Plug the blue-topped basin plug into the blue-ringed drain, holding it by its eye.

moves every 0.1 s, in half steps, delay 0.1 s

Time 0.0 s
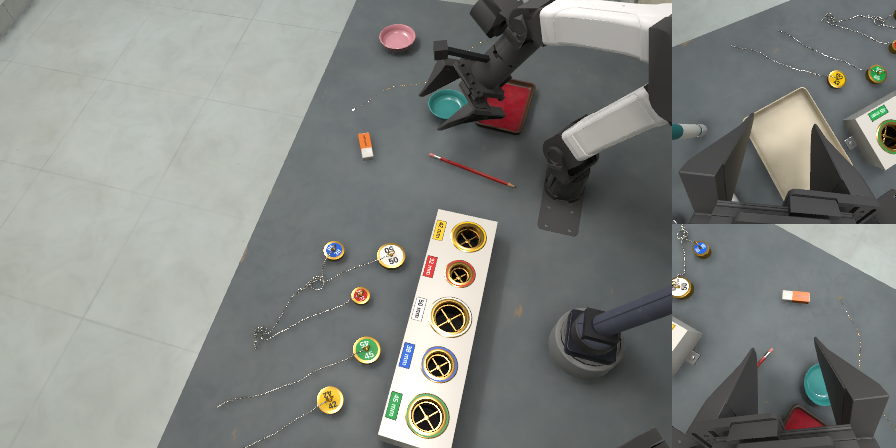C559 R527699422438578491464482592075 L473701263466579551582499557075

hold
R494498499506492501500
R484494496515480506500
R473492487527462508500
R464492478540444510500
R455490471550430516500
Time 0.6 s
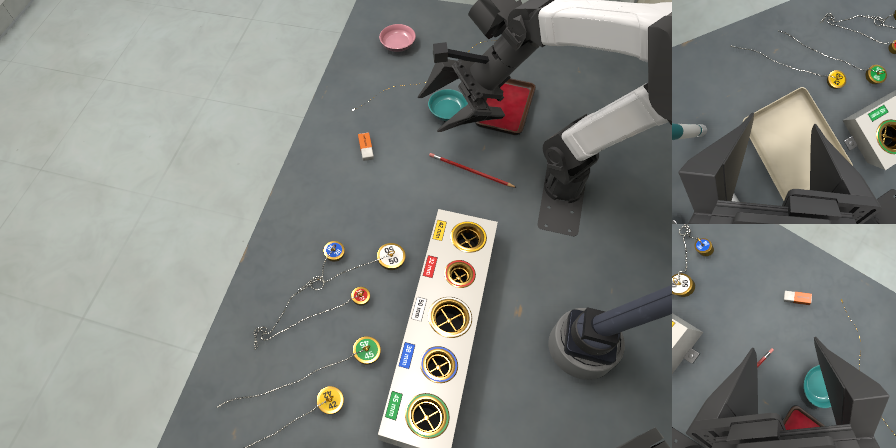C559 R527699421439578490459480589075 L473701263466579551582499557075

R450490466558420518495
R446494461564414521500
R444496456564410524497
R441498454566408525500
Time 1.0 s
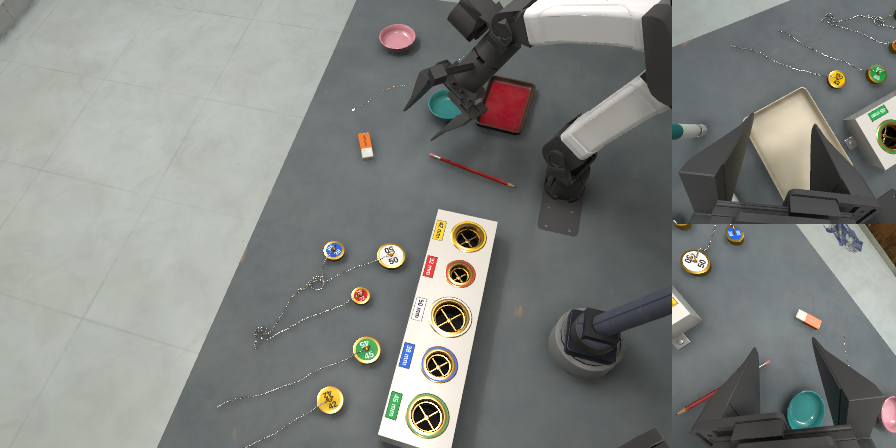C559 R521699414438577483435462565070 L473701263466579551582499557075

R441500454567408528496
R437502452566408529500
R437502452564410533496
R435504453565410536500
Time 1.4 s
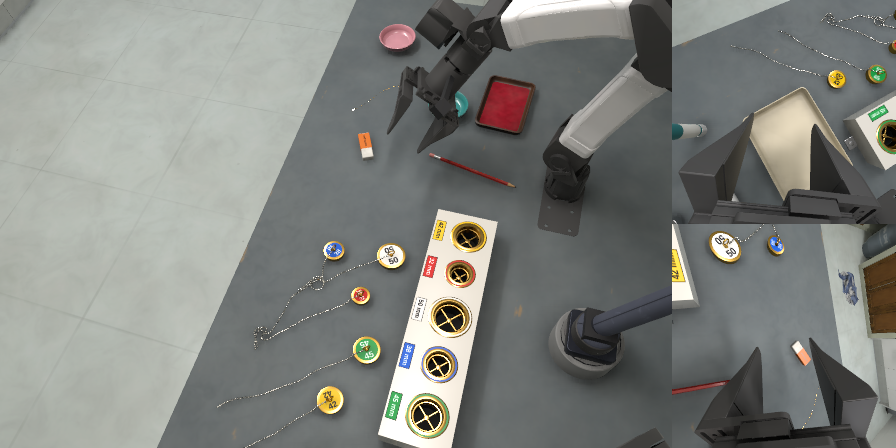C559 R513699405439576476421443520063 L473701263466579551582499557075

R433506452564410537496
R434508450563410539500
R432510449562410541496
R434512450561412543500
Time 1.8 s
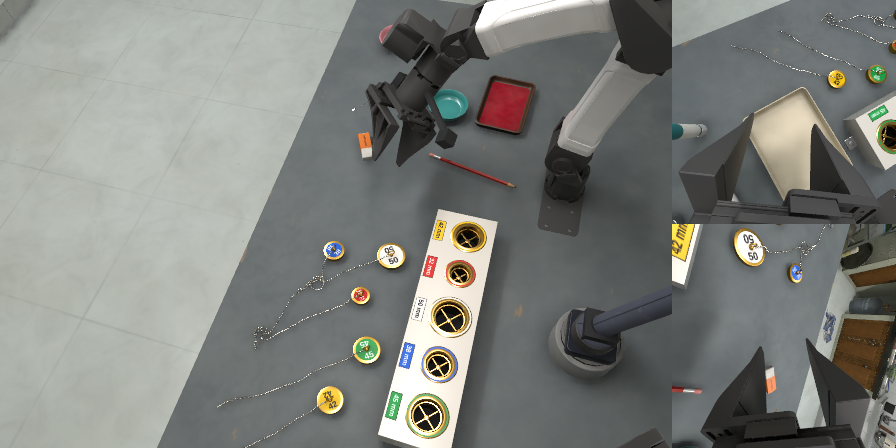C559 R505700395441574468431433472055 L473701263466579551582499557075

R436514451560412544496
R436514451559412546500
R436514451558412548496
R437514449554410550500
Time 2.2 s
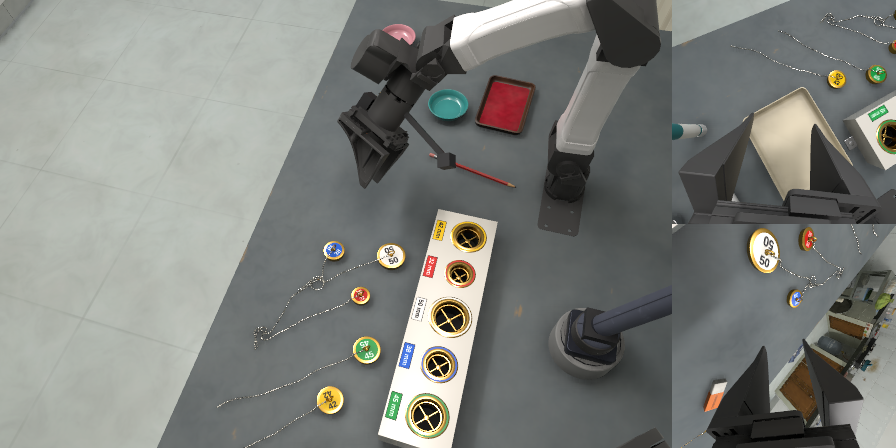C559 R498703385443572461464435433047 L473701263466579551582499557075

R438514450554410552497
R442516452550408555500
R443516455549408556497
R446516457548408558500
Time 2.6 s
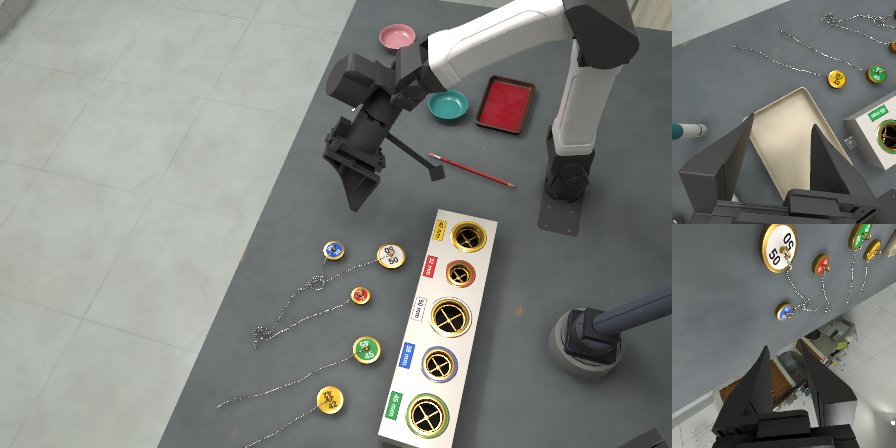C559 R491705376446570454508450414040 L473701263466579551582499557075

R448516458547408560500
R452514458542412560500
R457514463537416557497
R459514466532428550500
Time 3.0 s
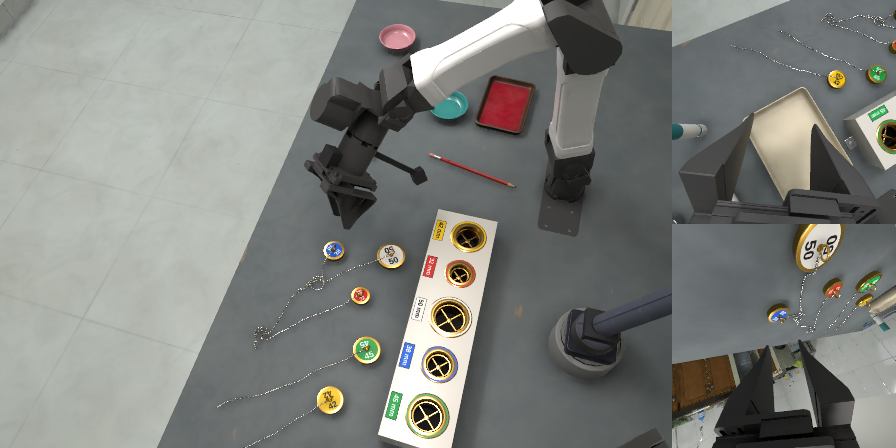C559 R485708370450569448551475418037 L473701263466579551582499557075

R460516469524442540500
R463518473516460529500
R469522478510476519500
R475518484505488512500
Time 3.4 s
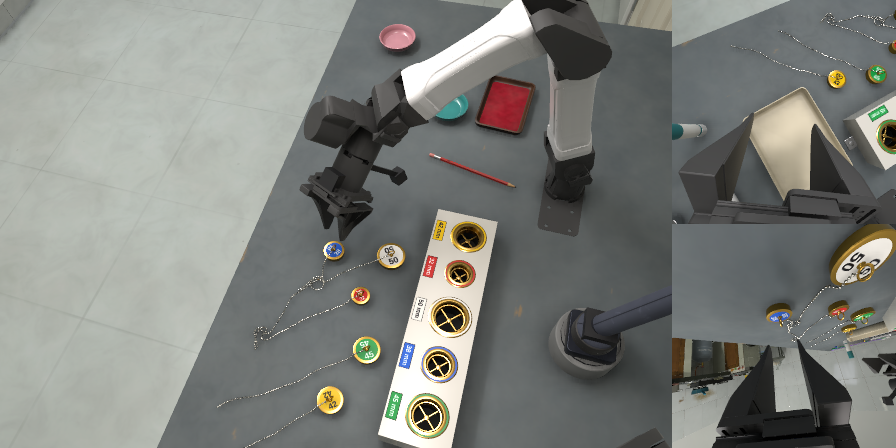C559 R482712366454568443575495434034 L473701263466579551582499557075

hold
hold
hold
hold
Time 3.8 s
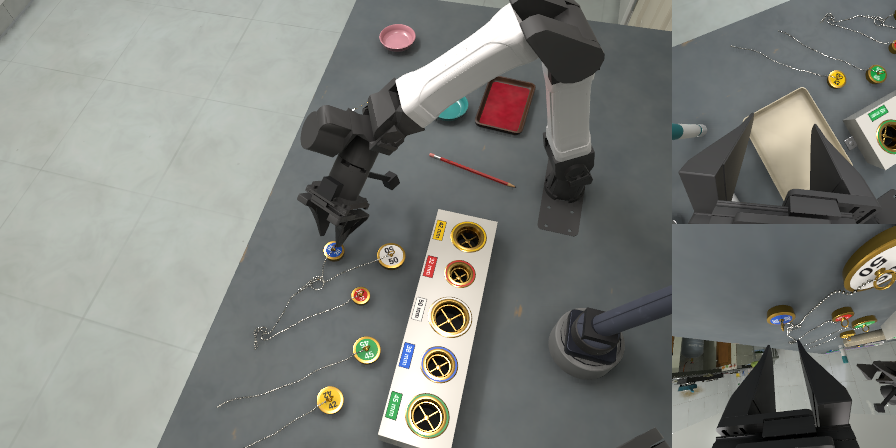C559 R480713365454567442578499437034 L473701263466579551582499557075

hold
R491506495500498504497
R497518496498496504500
R504532497497494505496
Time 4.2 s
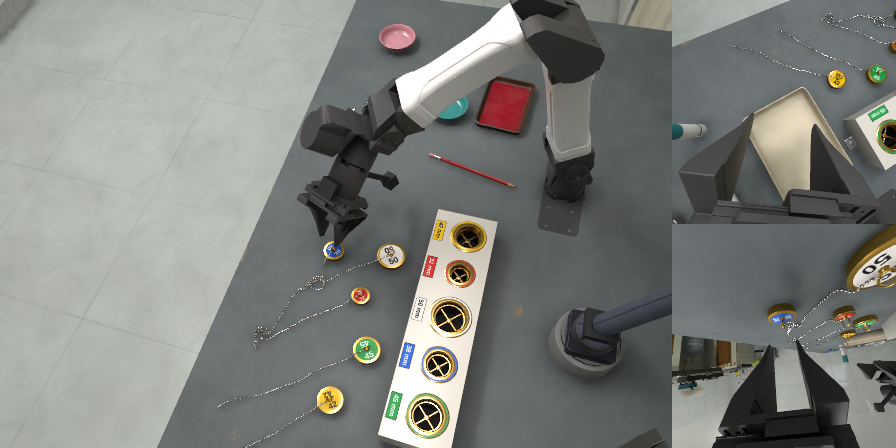C559 R480713365453567442578500437031 L473701263466579551582499557075

R508546498
R513554498496494503497
R506548497
R500538496496494503497
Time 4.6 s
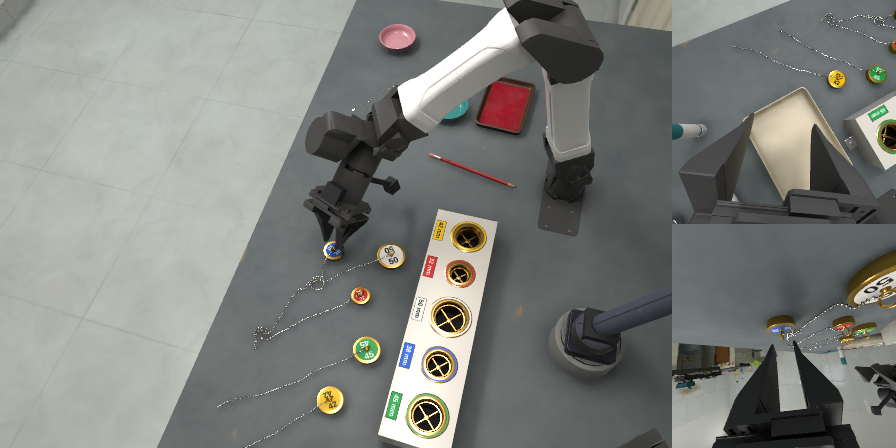C559 R481718365453566442578500438024 L473701263466579551582499557075

R496528495
R496522495
hold
hold
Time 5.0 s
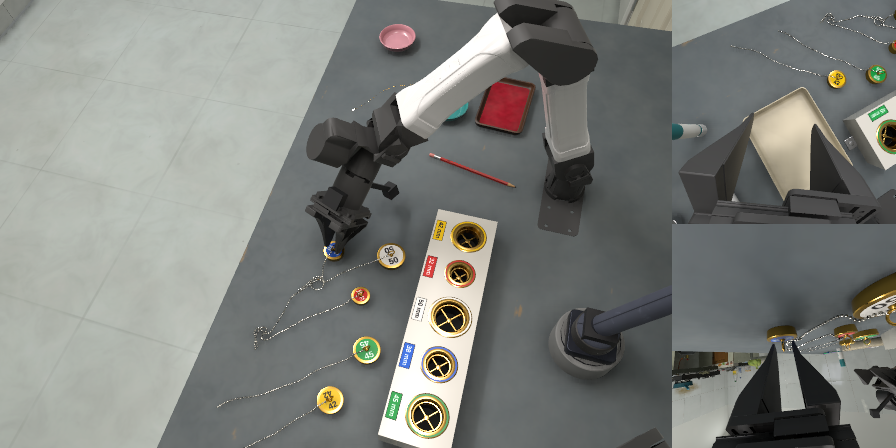C559 R481720365453565441579501438021 L473701263466579551582499557075

hold
R504518500
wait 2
R507518499499498497479
hold
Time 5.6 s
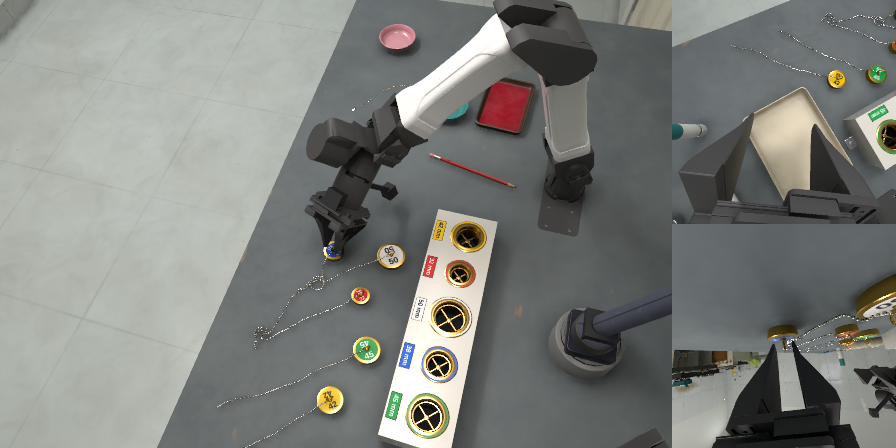C559 R480720364452565440579502439021 L473701263466579551582499557075

hold
hold
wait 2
R502484492499500497500
R499452481500502500500
